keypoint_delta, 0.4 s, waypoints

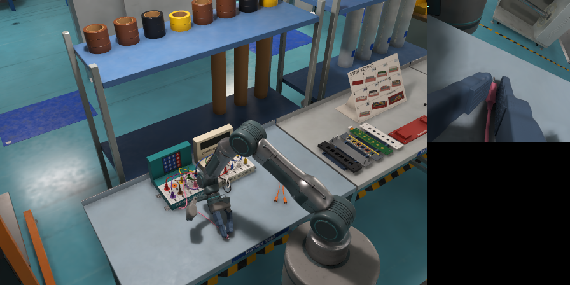R 6 1328 1033, 29 56 -78, -85 -22 -48, 12. Base. Camera 1347, -2 63 78, 100 3 0

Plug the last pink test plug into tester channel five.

R512500474511501505492496494 B500500500
